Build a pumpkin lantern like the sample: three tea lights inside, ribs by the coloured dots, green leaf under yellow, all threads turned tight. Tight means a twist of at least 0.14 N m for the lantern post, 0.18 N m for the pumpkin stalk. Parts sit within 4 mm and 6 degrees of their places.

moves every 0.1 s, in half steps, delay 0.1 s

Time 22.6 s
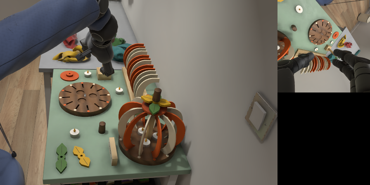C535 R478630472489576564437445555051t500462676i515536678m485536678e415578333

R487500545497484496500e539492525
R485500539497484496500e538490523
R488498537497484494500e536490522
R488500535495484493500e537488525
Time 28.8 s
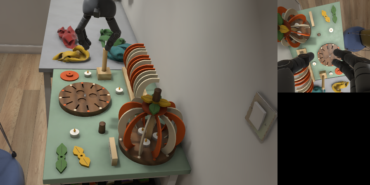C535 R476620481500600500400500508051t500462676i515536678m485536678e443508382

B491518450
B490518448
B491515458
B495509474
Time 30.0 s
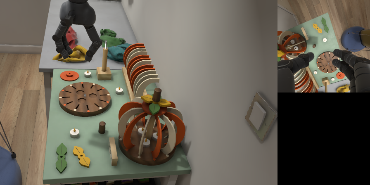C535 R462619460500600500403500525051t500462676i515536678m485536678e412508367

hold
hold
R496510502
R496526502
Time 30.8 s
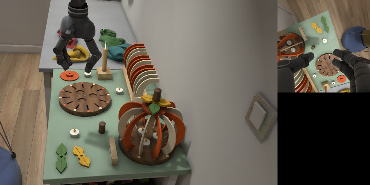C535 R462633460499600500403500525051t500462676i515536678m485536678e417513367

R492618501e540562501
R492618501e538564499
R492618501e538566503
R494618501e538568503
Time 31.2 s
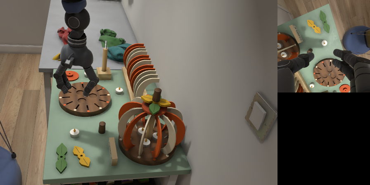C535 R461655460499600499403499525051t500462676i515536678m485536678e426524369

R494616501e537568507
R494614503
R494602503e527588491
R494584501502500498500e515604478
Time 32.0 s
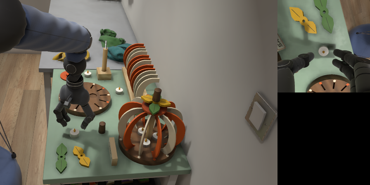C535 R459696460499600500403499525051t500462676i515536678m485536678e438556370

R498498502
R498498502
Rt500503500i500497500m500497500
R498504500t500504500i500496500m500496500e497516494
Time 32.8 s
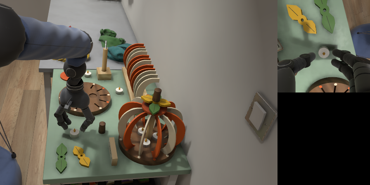C535 R460699460500600500403500525044t500466676i515533678m485533678e437562368

R500534502t500497501i500502501m500502501
R498522502
R498512502
Rt500497501
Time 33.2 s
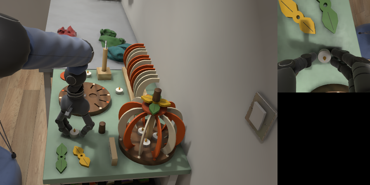C535 R460707460500600500403500525040t500468676i515531678m485531678e439567369

hold
hold
Rt500505500i500495500m500495500
hold
Rt500505500i500495500m500495500
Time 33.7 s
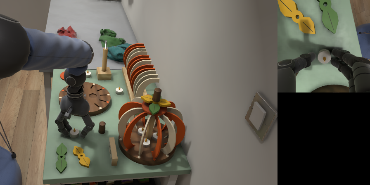C535 R460708460500600500403500525042t500467677i515531678m485531678e439568369

Rt500505500i500495500m500495500
Rt500505500i500495500m500495500
Rt500505500i500495500m500495500
Rt500501500i500499500m500499500
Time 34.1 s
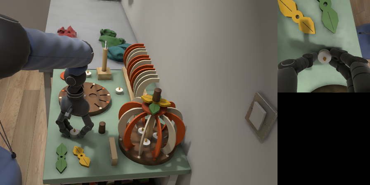C535 R460708460500600500403500525030t500473677i515526678m485525678e439568369

Rt500506498i500495498m500496498
Rt500511496i500492497m500492497
Rt500515494i500488496m500489496
Rt500514495m500490497
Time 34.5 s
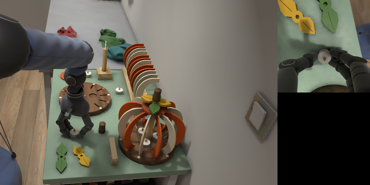C535 R460708460500600500403500525027t500474677i515525678m485524678e439568369

hold
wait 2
R498496502
R498492502
R498482502
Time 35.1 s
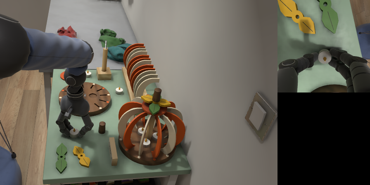C535 R460708460500600500403500525027t500475676i515525678m485524678e439568369

R498470504
R496460514
R496454532
R497456558e529474544
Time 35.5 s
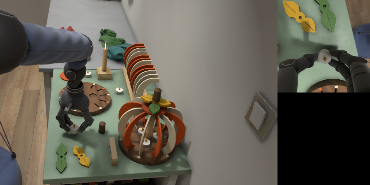C535 R460702461500600500403500525027t500475676i515525678m485524678e438566368

R498468582e546478568
R498480602e556492585
R498490615e561500598
R496496618e558504604
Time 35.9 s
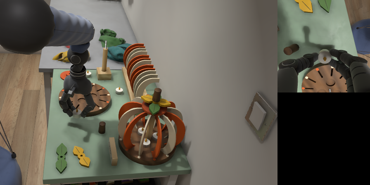C535 R460696480500600500403500525026t500475676i515525678m485524678e447561382

R494500616e552506603
R495504606e543510594
R497508588e533512578
R497510562
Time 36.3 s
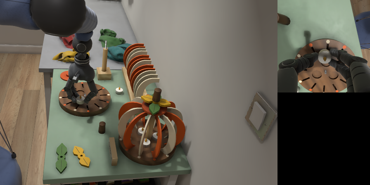C535 R460697503500600499403500525026t500475676i515525678m485524678e459561406

R497510538
R498508518
R499502506
hold
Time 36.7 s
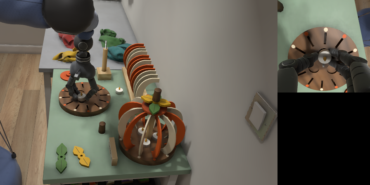C535 R459699511500600500403500525026t500475676i515525678m485524678e463564415

hold
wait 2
R498500500
hold
R500502502
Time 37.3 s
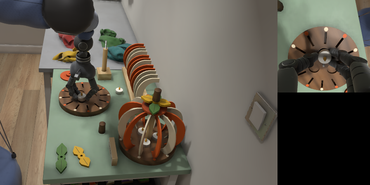C535 R460699511500600500403500525026t500475676i515525678m485524678e463564415

R500504502
R498508502
R498508502
R498506502
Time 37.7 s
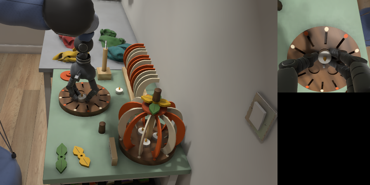C535 R460701511500600500403500525026t500475676i515525678m485524678e463565415

R498504502
hold
hold
R498496500
R498490500
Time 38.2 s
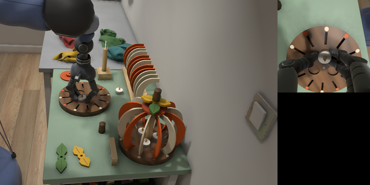C535 R460701511500600500403500525026t500475676i515525678m485523678e463566415

R496484502
R496484502
R498488502
hold
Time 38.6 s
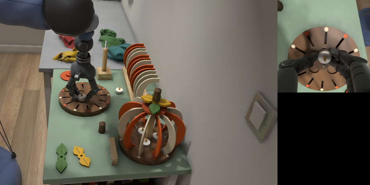C535 R460700511500600500403500525026t500475676i515525678m485523678e463564415

hold
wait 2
R498498502
R498500502
R498502502
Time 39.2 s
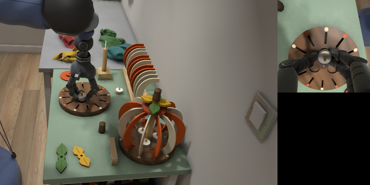C535 R460699511500600500403500525026t500475676i515525678m485523678e462564415

R498504502
R498508502
R498508502
R498508502
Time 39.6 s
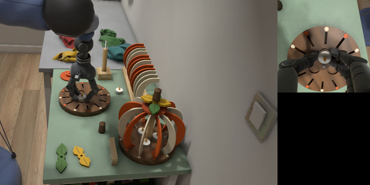C535 R460701511500600500403500525026t500475676i515525678m485523678e463565415

R496506502
R496504502
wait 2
R498498500
R496492500
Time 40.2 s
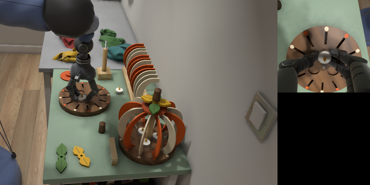C535 R460701511500600500403500525026t500475676i515524678m485523678e463566415

R496486502e498490498
R498484502
R498488502
hold
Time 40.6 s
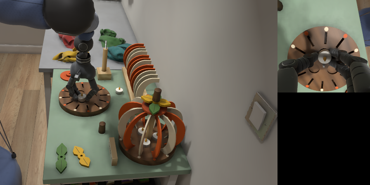C535 R460700511500600500403500525026t500475676i515525678m485523678e463564415

hold
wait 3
R498498502
R500500502
R500502502
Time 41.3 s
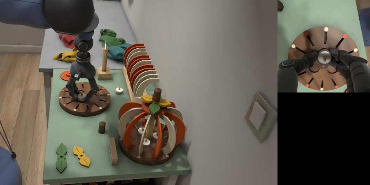C535 R460699511500600500403500525026t500475676i515525678m485523678e463564415

R498506502
R498508502
R498508502
R498506502
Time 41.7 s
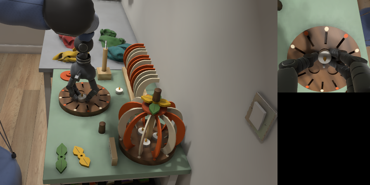C535 R460701511500600500403500525026t500475676i515525678m485523678e463565415

R496504502
hold
hold
R498498502
R498492502
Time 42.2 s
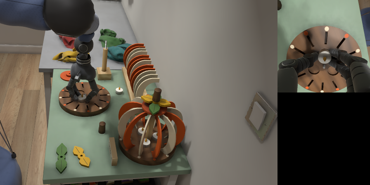C535 R460701511500600500403500525026t500475676i515524678m485523678e463566416

R496486502
R496484502
R498488502
hold
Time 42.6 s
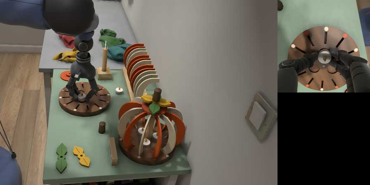C535 R460699511500600500403500525026t500475676i515525678m485523678e463565415

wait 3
R498498500
R496500500
hold
R498502502
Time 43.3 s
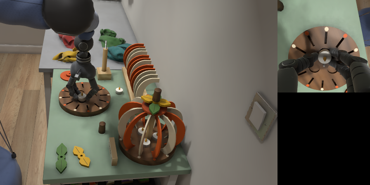C535 R460699511500600500403500525026t500475676i515525678m485523678e463564415

R498506502
R498508502
R498508500
R498506500
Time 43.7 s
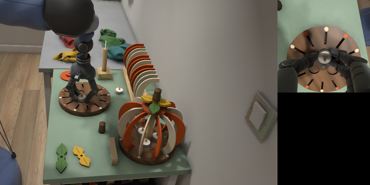C535 R460701511500600500403500525026t500475676i515525678m485523678e463566415

R498504502
hold
hold
R498498502
